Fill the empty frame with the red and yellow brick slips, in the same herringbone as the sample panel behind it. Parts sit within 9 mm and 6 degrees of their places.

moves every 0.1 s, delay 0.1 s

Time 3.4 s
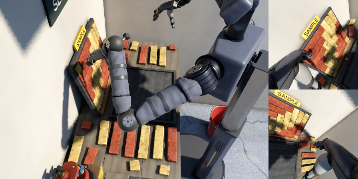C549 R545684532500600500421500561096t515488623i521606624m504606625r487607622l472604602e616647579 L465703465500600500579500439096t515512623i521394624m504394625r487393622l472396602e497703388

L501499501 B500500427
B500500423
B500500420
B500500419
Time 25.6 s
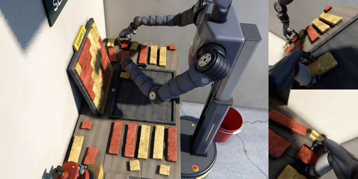C549 R487793626502600500401502511056t515511625i524582625m506582625r490541566l479539560e585727606 L501791536500600498489498401043t515482624i524423625m507423625r490457556l478458551e535737445

R500500500
hold
Rt500507500i500493501m500494501 L500500500t502475494i499514497m499513497
Rt500513500i500488501m500488501 Lt500496500i500502500m500502500
Ri500488500m500488500 L500499500t500501500i500499500m500499500
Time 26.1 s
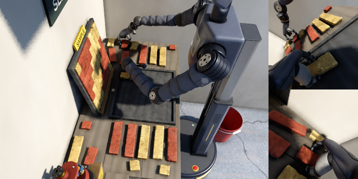C549 R487793626502600500401502511050t515514625i524579625m506580625r490541566l479539560e585727606 L501791536500600498489498401044t515482624i524423625m507423625r490457556l478458551e535737445

Rt500506499i499499499m500499499l500500499 L500498500t500502500i500497500m500498500
Rt502523495i499493498m500494497r500500497l500500497 L500494500t500502500i500496500m500496500
Rt504538488i498486496m499487494l501500497 L500485500t500507500i500494500m500494500r500501501l500501501
R500494500t504539487i498481496m499482494 L501480494500498500500i500496500r500501502l501502504
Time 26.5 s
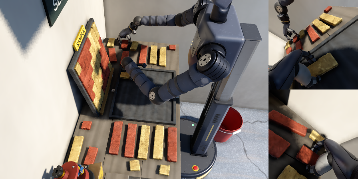C549 R487793626502600500401502511045t515517624i524577625m506577625r490541564l479539558e585727606 L501789536500600498489498401051t515485625i524420626m507420625r490457556l478458551e535737445

R500482500t504540486i498477495m499478493r500500497l501501497 L503483479500493500500t500504500i500499500m500498500r500502506l500501503
R502473495500500501500i498476494 L505490462499487500500t500500499m500501500r500501504l501502506
R508473483500500502500r500500497 L508495447500481500500t500498500r500503504l500500503
R515481469500500502500r500500497l500500498 L509499439500478500500r500502503l500500503
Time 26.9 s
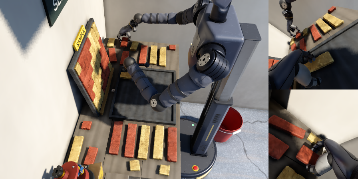C549 R487786624502600500401502511044t515518624i523577625m506577625r490541561l479540555e587725608 L502783525500600498503498400058t515490624i524417626m507417625r490459561l478460556e536739435

R521490459500500503500 L510500436500478500500r500501503l500500502
R524497453500500504500 L510500437500478500500r500500502
R524500451500500504500t503541485r499501498l500501498 L509500438500477499500r500499503l501501502
R524500450500499504500 L509500438499477499500r500500502
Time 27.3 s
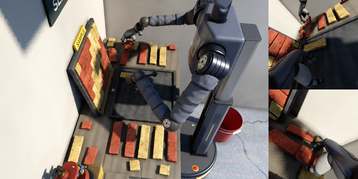C549 R495782609497600501401497511044t516518625i523577625m506577625r491540559l479540553e599725609 L506783501500600499532499405056t515489624i524417626m507417625r490461564l478460558e550744410

R524500450500499504500 L509501437499478500500r500499501
R524500450501500504500r500501499l500501499 L509501437499478500500r500499501
R524499450501500504500 L509501437500478500500
R525499450500500504500 L509500438500478500500e543481462
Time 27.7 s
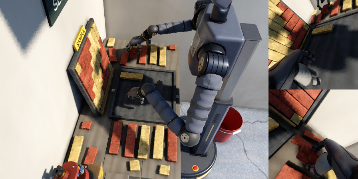C549 R505783588491600501401491511044t515518625i523577625m506577625r490541557l478541552e612731602 L510783474501600498562498421056t515489625i524417626m507417625r491460565l479461559e567740389

R525500450500500504500r500501499 L509500438499478500500
R524500450500500504500 L509500438499477500500
R524500450500500504500 L509501437499477500500
R524499450501500504500 L509501437500477500500
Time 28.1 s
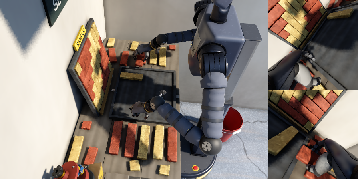C549 R515782566485599502402485511044t515518625i523577625m506577625r490542556l478542551e623739588 L514783447501600499584498446056t515489625i524417626m507417625r491459566l479461559e586730373

R524498450501499503500 L509501438500478500500
R523497454500499503500 L508500442499479499500
R519498463500500503500 L507501452499483499500
R512498475500500502500 L505501467499488500500
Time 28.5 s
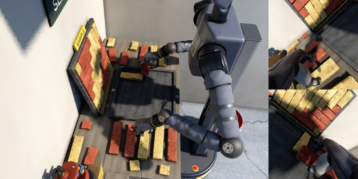C549 R527781543479598503403479511044t515518625i523577625m506577625r490543556l478542551e635743570 L518782418502600500598498479056t515489625i524417626m507417625r491459566l479461559e600716364

R505499488500500501500 L502501484499494500500
hold
hold
R500500501
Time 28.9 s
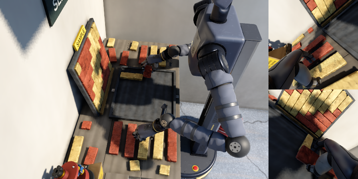C549 R529781538477597503403477511044t515518625i523577625m506577625r490543556l478542551e639743563 L519783412502600500599498487056t515489625i524417626m507417625r491459566l479461559e605713363

hold
hold
R501500500
hold
hold
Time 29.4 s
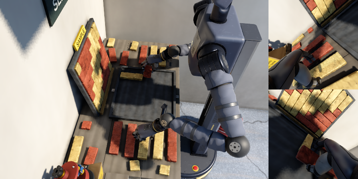C549 R529781539477597503403477511044t515518625i523577625m506577625r490543556l478542551e639743563 L519783412502600499599498487056t515489625i524417626m507417625r491459566l479461559e605713363

hold
R501511500 L501513500
R501521500 L501525500
R501519501 L500524500
R500510501 L500516501
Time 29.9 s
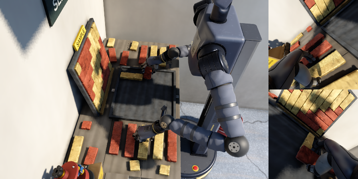C549 R529786539477597503403477511044t515518625i523577625m506577625r490543556l478542551e640743562 L519788412502600499599498487056t515489625i524417626m507417625r491459566l479461559e606716365

R498505501 L500510500
R497503502 L500505500
R498501501 L500502500m499500500
Lm499500500
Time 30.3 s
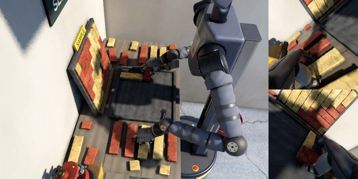C549 R528790539477597503403477511044t515518625i523577625m506577625r490543556l478542551e639743562 L519793412502600499599498487056t515489625i524417626m507418625r491459566l479461559e606719367

R499500500
hold
Rt501532491i499483497m500484496 Lt500496500i500504500m500504500
Rt500511498i500494499m500494499 Lt500488500i500512500m500512500
R500499500t500499500i500501500m500501500 Li500512500
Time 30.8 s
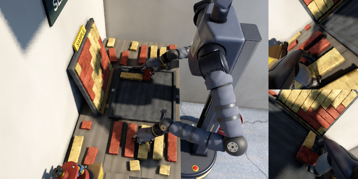C549 R528790539477597503403477511044t515518625i524577625m506577625r490543556l478542551e639743562 L519793413501600499599498487055t515488625i524418626m506418625r491459566l479461559e606719368

R500498500t501498500i500502500m500502500 Lt500500499i499500500m500504500
R500495500t501498500i500504500m500503500 Lt501485497i499505498m500503498r499500498l500500499
R500487500t501497500i500504500m500504500 Lt502469492i498512497m499510496r499500497l500500497
R499482501t500493500i500505500m500505500r500500503l501498502 L501498499t504459487i498519495m499516494
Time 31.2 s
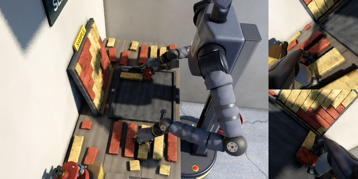C549 R528789539477597503403477511048t515515625i524578625m506578626r490543556l478542551e639743562 L519793413502600499599498487047t515486625i524423626m506424626r491459566l479461559e606719367

R491485507500499499500t500495500i500502500m500502500r500499504l501497503 L500487499r500500497
R481492515500498498500t500498500r500498507l500498505 L499475503t504459487i498522495m500520494r500500497l501499498
R472498524500497497500t500501500r500499504l500499504 L497473517501506501500i498523495l501499498
R466500530500496496500r500501504 L496478532502513502500t504460486r500500497l501499498
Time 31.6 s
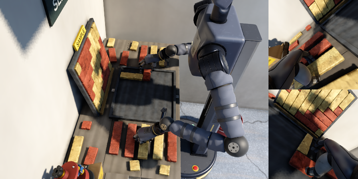C549 R524783542478598503403478509058t515510625i524583625m506582626r490541560l479539554e634744567 L519788412502600500599498487044t515482624i523424625m506424625r490460562l479461556e606717366

R463500531500495496500r500500502l500500502 L494487547503519502500i498522495l500500498
R463500531500496496500r500500502 L493495556503523502500r500499497l500500498
R464500531500496496500l500500502 L493498561504525503500
R464499530500496496500r500499501 L494499562505526503500r500499498l500499498
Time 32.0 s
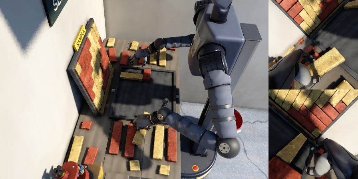C549 R511783553483599502401483504057t515511625i524582625m506582626r490541564l478539557e616745582 L517783428500600502594501466044t515483624i524424625m507424625r490460560l479460554e596719365

R464499530500496496500r500499501l501500502 L494499562505526503500
R465500530500496496500r500499501 L493499561504525503500r500499498
R464500531499496496500 L493498562504525503500
R464499531500496496500 L493498562504526503500
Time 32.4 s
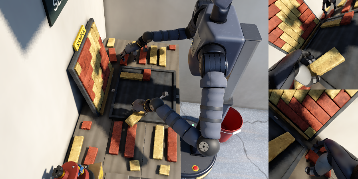C549 R496783566490599501401490498056t515511625i524582625m506582626r490540565l479539559e599741592 L514783454498600508575507434044t515483624i524424625m507424625r490459557l478459552e580729372

R464499530500496496500 L493499562505526503500
R464500530500496496500 L492499562505525502500
R464500530500496496500 L493498562505525502500
R466499529500496497500 L493497563504526503500e457509547
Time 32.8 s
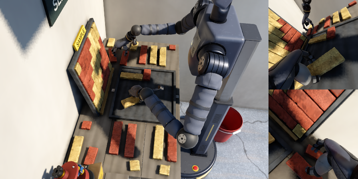C549 R478783581497600500400497491056t515511625i524582625m506582626r490540566l479539560e582735596 L511783484498599515541514410044t515483624i524424625m507424625r490458556l478459551e561736386

R472499524500497498500 L493496563504526503500
R479500517500497498500 L493495561505525503500
R489499510 L494495550504520503500
R497499503 L496496537503515502500
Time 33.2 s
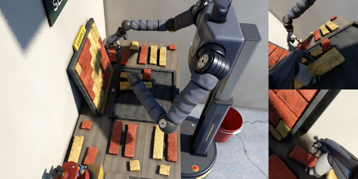C549 R466783591502600500401502486056t515511625i524582625m506582626r490540566l479539560e568730596 L507782510501598521503520402044t515483624i524424625m507424625r490458556l478459551e543739407

L499497520502508501500
hold
hold
hold
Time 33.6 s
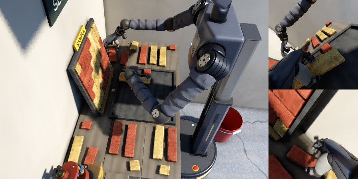C549 R465783592502600500401502485056t515511625i524582625m506582626r490540566l479539560e567729595 L506782521502597523489523403044t515483624i524424625m507424625r490458556l478459551e537738417

hold
hold
hold
R500500500
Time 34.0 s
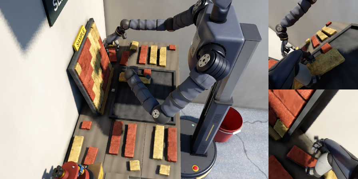C549 R465783592502600500401502485056t515511625i524582625m506582626r490540566l479539560e567730595 L506782521502597523489523403044t515483624i524424625m507424625r490458556l478459551e537738417

hold
hold
hold
R500512500 L500510500
